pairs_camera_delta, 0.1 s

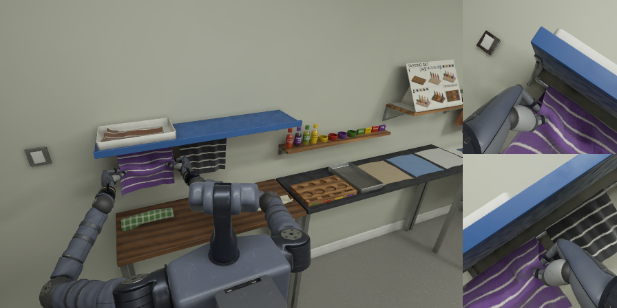R -289 42 1314, -92 -3 39, 31 -68 67, 0, tips 14 40 125, 16 52 126, 6 45 63, -10 41 57, -22 41 51. L -476 76 1251, 45 -28 85, 84 47 -29, 0, tips 15 -40 125, 16 -52 126, 7 -44 64, -10 -42 57, -22 -41 52. Base. Camera 1816, -1 -89 -45

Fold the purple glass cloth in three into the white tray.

R: position x=+7 y=+5 z=-17 rotation rx=+0.0 ry=+0.1 rz=-1.2 grip=+1 thumb thumb_x=+1 thumb_y=+11 thumb_z=-4 index index_x=+2 index_y=-11 index_z=-4 middle middle_x=+0 middle_y=+0 middle_z=-1 ring ring_x=-1 ring_y=+1 ring_z=+0 little little_x=+0 little_y=+1 little_z=-1 | L: position x=+6 y=+4 z=-16 rotation rx=-0.9 ry=+0.7 rz=+0.9 thumb thumb_x=+1 thumb_y=-12 thumb_z=-3 index index_x=+2 index_y=+11 index_z=-4 middle middle_x=+0 middle_y=-1 middle_z=-1 ring ring_x=+0 ring_y=-1 ring_z=-1 little little_x=+0 little_y=-1 little_z=-1 | base forward=+0 left=+0 turn_left=+0.0
